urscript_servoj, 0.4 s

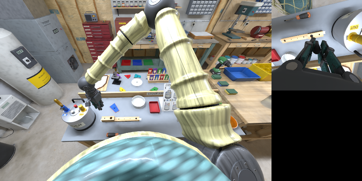R joints 120 9 52 115 -71 -50 -44, 567 106 276, 0 0 -100, 72 70 0, 19. Torso joints 814. Base. Head -20 48. Camera 124 -27 861, 63 -23 -74, -34 -94 0
servoj([2.0994, 0.1499, 0.9116, 2.0128, -1.2441, -0.8802, -0.7742])
rq_move(211)
set_torso([0.814])
set_base([0.000, 0.000, 0.0000])
set_head([-0.3483, 0.8384])

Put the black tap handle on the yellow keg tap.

servoj([2.0696, 0.0887, 1.0318, 1.8804, -1.1826, -0.9973, -1.0971])
rq_move(220)
set_base([0.000, 0.000, -0.0003])
set_head([-0.3458, 0.8375])
